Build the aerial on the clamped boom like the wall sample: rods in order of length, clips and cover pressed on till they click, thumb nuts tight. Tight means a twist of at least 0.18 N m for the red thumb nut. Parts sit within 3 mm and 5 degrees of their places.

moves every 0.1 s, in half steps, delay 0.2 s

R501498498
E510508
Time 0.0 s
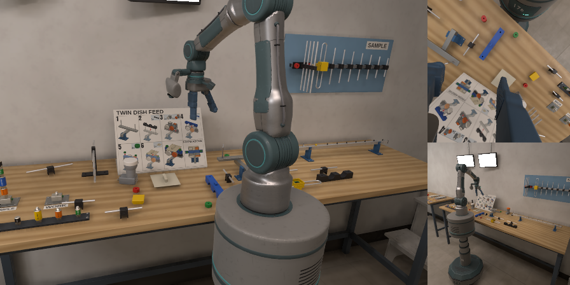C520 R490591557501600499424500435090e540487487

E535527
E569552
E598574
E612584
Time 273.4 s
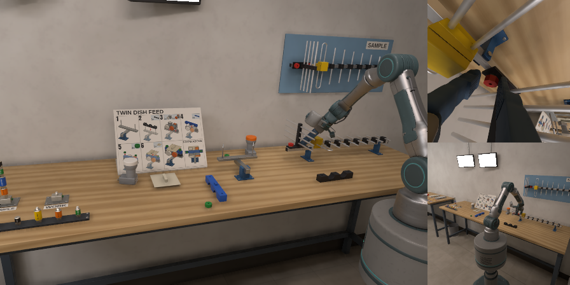C520 R629642652449581527454501411036e679531561

R518500497499386498500
R518500497500384498500
R514500500500388498500
R511498504501398498500
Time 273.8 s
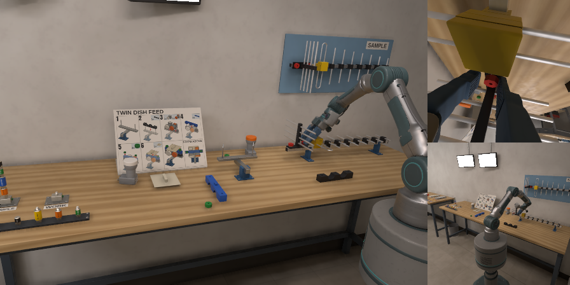C520 R632642651445582484530501405036e681543576

R505500503499430497500
R499500499499466499486
R496496495500510500500
R494496495501548502500
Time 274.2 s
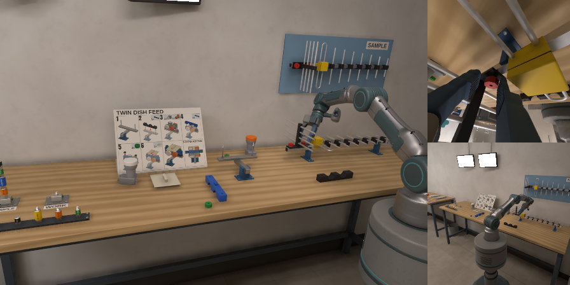C520 R634643653466582454580500440036e675567591

R489496493501582502500
R487496493500604500500
R485494497499614502500
R484494498499616502496
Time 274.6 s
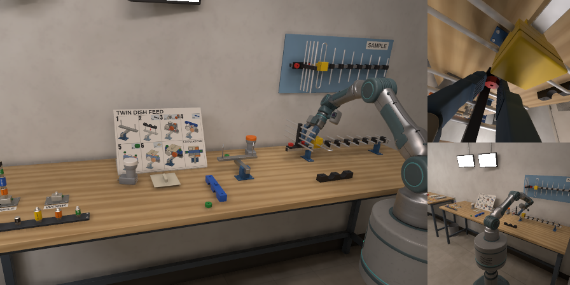C520 R633643652449582473548501412025e679556585

R484494502500612502500
R486494501498600502500
R490494501499568502500
R495494498499534503511
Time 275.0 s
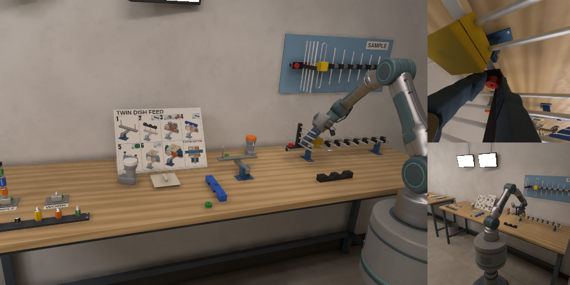C520 R630643653446582521465501406025e681535566

R495494496499512503500
hold
hold
R502496499500500500500
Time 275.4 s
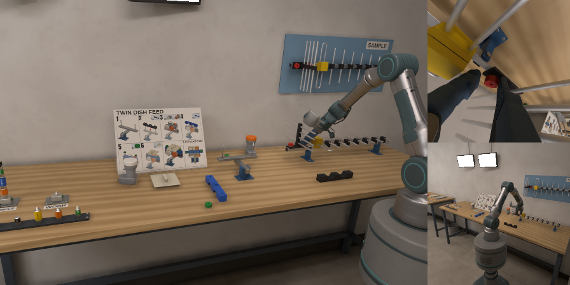C520 R629643653452581533444500417036e678530560

R499496496
R495498493
hold
hold
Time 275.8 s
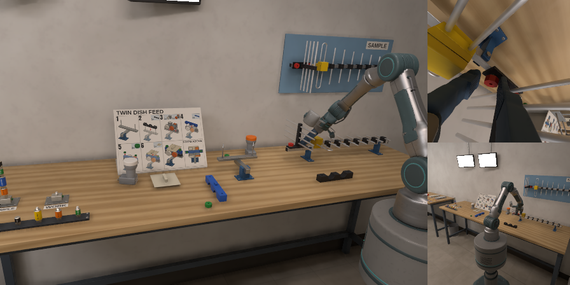C520 R629643653452582533444500417036e678530559

hold
R500496497
hold
R500496497
hold
R500496497
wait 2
R504498495500474500500
R507500493500444500500
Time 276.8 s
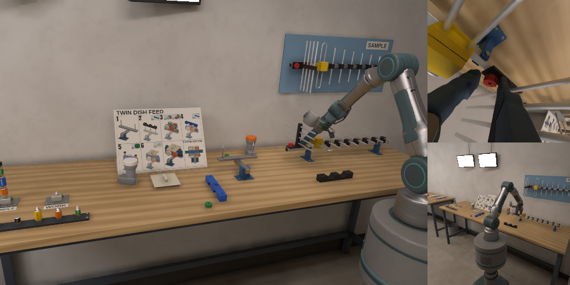C520 R629643652452582533444500417036e678530559

R513500495499414498500
R517500493499394498500
R519500495500386498500
R518500498500386500500
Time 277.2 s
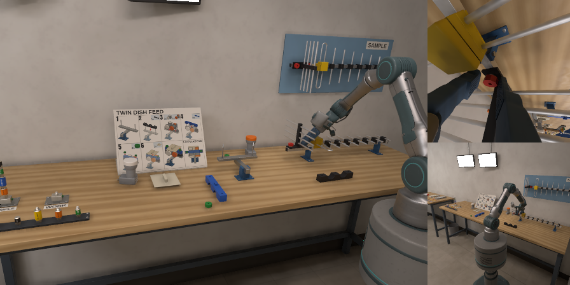C520 R630643652444582513479500402036e681535567

R514498501500392500500
R510498502501402498500
R504498501499432497500
R499500499499468499485
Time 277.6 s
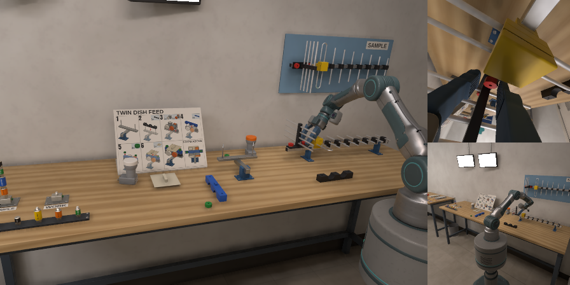C520 R634643652453582466559501419036e679557586

R496498495500510500500
R494496495501548502500
R489494493501580502500
R486494495500600500500
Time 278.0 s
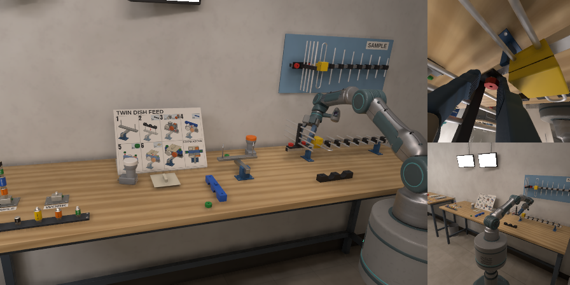C520 R635643653464582455578500438033e676568591

R482494495500610500500
R481494499499614502500
R481494503500610502500
R482494505498602502500
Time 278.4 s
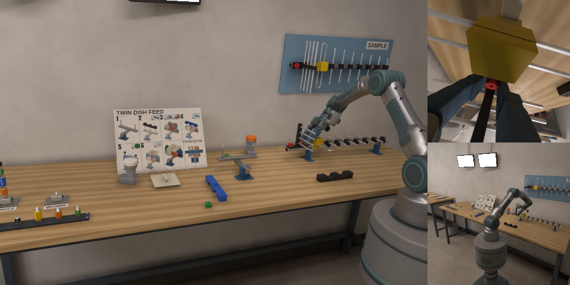C520 R633643652444582490519500402025e681544576

R486494504499572502500
R490494503499534503511
R493494497499490503500
R496494491501454502500
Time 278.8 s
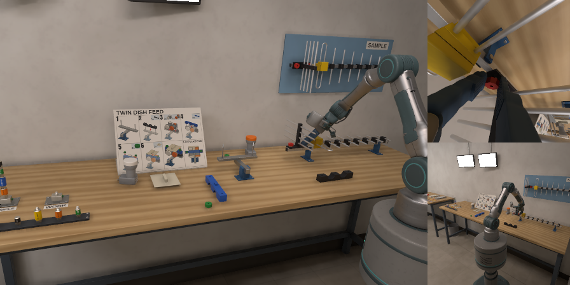C520 R630643653452582530448501415025e679531561

R503496489501420502500
R514498491500396500500
R518498497500384500500
R518498499500382500500
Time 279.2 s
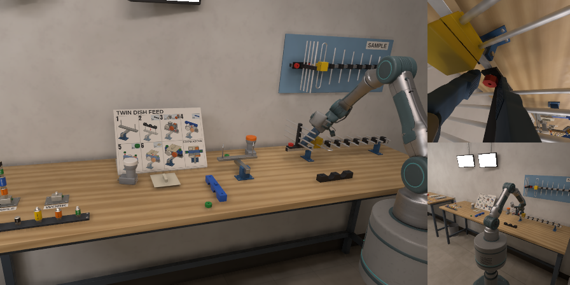C520 R630643651445582515474500404036e681534566

R516500500500388498500
R512500502501398498500
R506500502499426497500
R503498500499460499486
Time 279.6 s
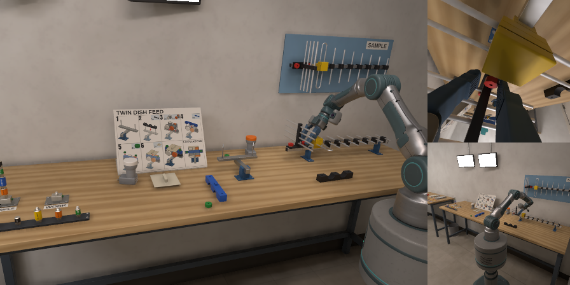C520 R634643652452582468556500417036e679555585

R497496497500502500500
R494498495501540502500
R491496495501574502500
R487496493500596500500
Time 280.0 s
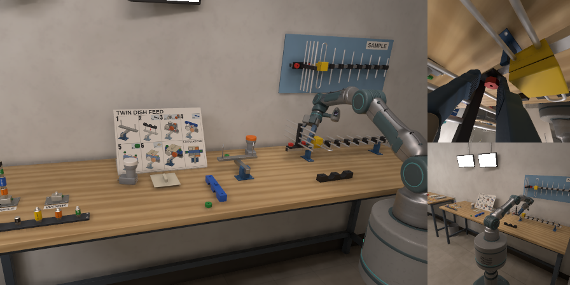C520 R634643653465581454579499438035e675568592

R485496497500608500500
R483496499497612501496
R483494503498610502500
R484494504498604502500
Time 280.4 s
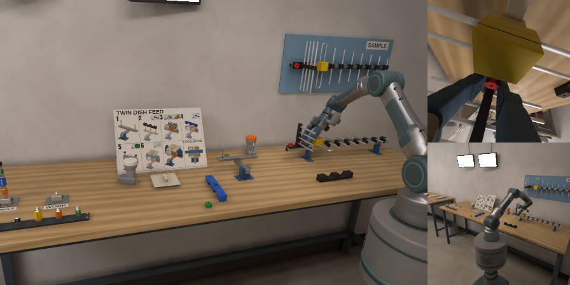C520 R632643652444582487523501403025e681545577

R489494505498578502500
R492494501499542503511
R495494499501500502500
R497494492501460502500
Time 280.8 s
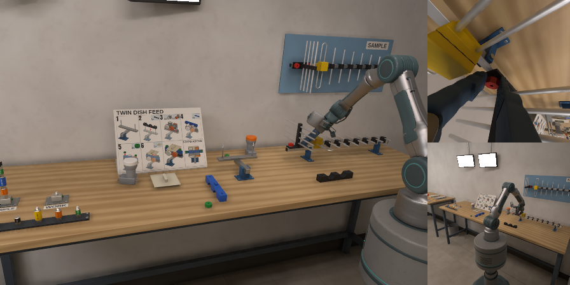C520 R630643653451582529450500414025e679531561

R502496489500424500500
R512498489500400500500
R517498494500386500500
R518500498500382498500
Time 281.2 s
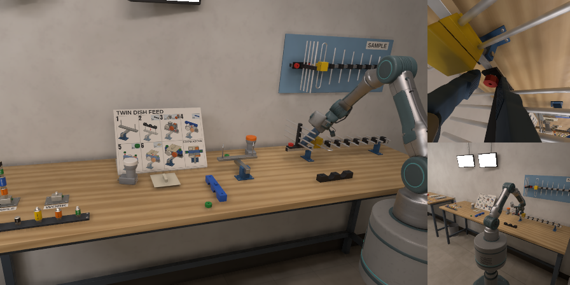C520 R630643652445582517470500405036e681534565

R516500500500386498500
R514500502501394498500
R510498503501418498500
R503498500498452499500
